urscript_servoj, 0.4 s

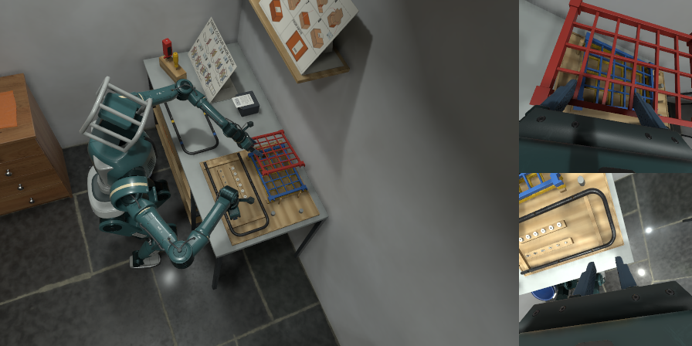R joints 105 67 -100 112 -90 84 -137, 449 -305 246, 17 1 -98, 4 -100 0, 36. L joints 82 23 -101 74 45 -41 86, 677 74 138, 70 -21 -68, 3 -95 32, 99. Torso joints 354. Base. Camera 153 -960 1854, 25 45 -86, 95 -26 14
servoj([1.8281, 1.1647, -1.7401, 1.9610, -1.5714, 1.4658, -2.3845]) # right
rq_move(173) # right
servoj([1.4311, 0.4057, -1.7709, 1.2993, 0.7920, -0.7112, 1.4991]) # left
rq_move(26) # left
set_torso([0.354])
set_base([0.000, 0.000, 0.0000])

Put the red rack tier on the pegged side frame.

servoj([1.8276, 1.1648, -1.7409, 1.9621, -1.5729, 1.4655, -2.3833]) # right
servoj([1.2789, 0.7196, -1.6327, 1.5832, 0.5413, -0.4674, 1.7105]) # left
rq_move(49) # left
set_base([0.000, 0.000, 0.0003])
